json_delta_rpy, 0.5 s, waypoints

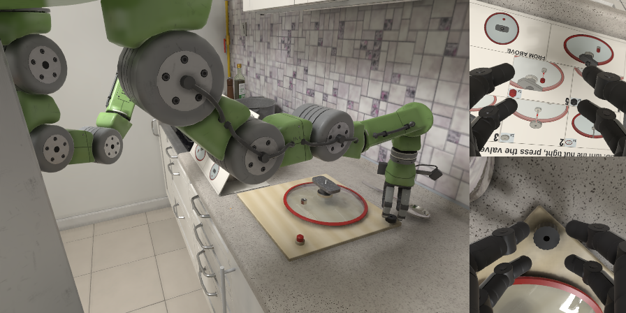R 615 -454 952, 0 0 -100, -99 -17 0, 31, tips 18 -23 147, 18 24 147, -18 24 147, -18 -24 147. L 553 242 1133, 44 -18 -88, 36 93 0, 60, tips 18 38 146, 18 -38 146, -18 -38 146, -18 38 146. Base. Camera -212 -498 1429, 76 52 -39, 55 -84 -3

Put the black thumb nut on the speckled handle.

{"right": {"position": {"x": 0.5, "y": -0.5, "z": -19.7}, "rotation": {"roll": 0.0, "pitch": -0.1, "yaw": 0.0}, "grip": 0.10, "thumb": {"thumb_x": 0.0, "thumb_y": 3.3, "thumb_z": 0.3}, "index": {"index_x": 0.0, "index_y": -4.2, "index_z": 0.1}, "middle": {"middle_x": 0.0, "middle_y": -3.9, "middle_z": 0.1}, "ring": {"ring_x": 0.0, "ring_y": 3.9, "ring_z": 0.1}}, "left": {"position": {"x": 0.0, "y": 0.1, "z": 0.0}, "rotation": {"roll": -0.1, "pitch": 0.0, "yaw": 0.0}, "grip": 0.48, "thumb": {"thumb_x": 0.0, "thumb_y": -0.1, "thumb_z": 0.0}, "ring": {"ring_x": 0.0, "ring_y": 0.3, "ring_z": 0.0}}, "base": {"forward": 0.2, "left": 0.2, "turn_left": 0.0}}
